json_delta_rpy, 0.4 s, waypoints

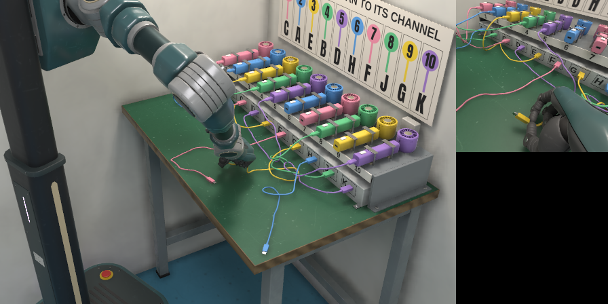R 298 -309 21, 2 44 -90, 100 -7 -1, 0, tips 19 40 106, 21 54 108, 7 45 62, -10 44 55, -22 42 50. Base. Camera -665 -1125 892, 64 54 -55, 65 -76 0

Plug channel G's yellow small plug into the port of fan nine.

{"arm": {"position": {"x": -40.0, "y": 1.4, "z": 14.5}, "rotation": {"roll": -2.6, "pitch": 0.0, "yaw": 28.7}, "thumb": {"thumb_x": -0.2, "thumb_y": 4.4, "thumb_z": -2.0}, "index": {"index_x": -1.1, "index_y": -4.4, "index_z": -1.9}, "middle": {"middle_x": 0.0, "middle_y": -1.0, "middle_z": 3.9}, "ring": {"ring_x": 0.1, "ring_y": -1.6, "ring_z": 3.3}, "little": {"little_x": 1.1, "little_y": -0.9, "little_z": 2.3}}, "base": {"forward": 0.2, "left": -0.1, "turn_left": 0.0}}
